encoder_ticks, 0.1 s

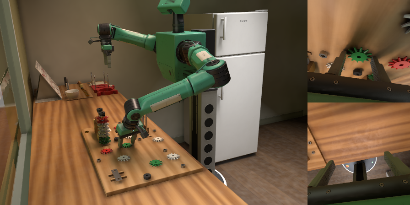R joints 108 32 -89 111 -72 94 -101, 494 -86 310, 0 0 -100, 0 -100 0, 110. L joints 70 78 -90 91 -67 61 -74, 531 485 34, 10 -44 -89, 97 25 -2, 55. Torso joints 681. Base. Camera 768 1620 580, -30 -91 -30, -94 33 -4
3274,2415,1031,3310,1224,3118,903,110,2846,2939,1022,3085,1286,2741,1211,55,681,0,0,2048

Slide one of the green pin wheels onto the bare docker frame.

3274,2416,1031,3310,1224,3118,903,110,2857,2947,1028,3100,1277,2757,1223,45,681,0,0,2048
